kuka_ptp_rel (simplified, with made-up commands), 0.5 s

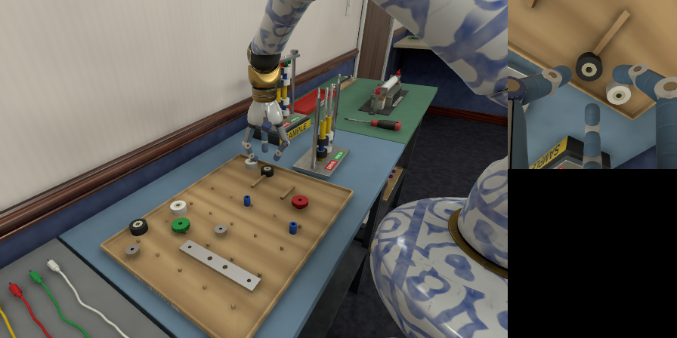R joints -11 48 -37 91 35 53 -44, 558 -124 852, 0 0 -100, 100 10 0, 47, tips 0 -32 146, 27 16 147, -27 16 147. Torso joints 516. Base. Camera 184 442 1220, 50 -69 -52, -82 -57 -4

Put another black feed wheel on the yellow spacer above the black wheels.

PTP_REL {A1 2.41, A2 4.39, A3 3.47, A4 0.69, A5 2.40, A6 -5.47, A7 -2.09}
GRIP(47.2)
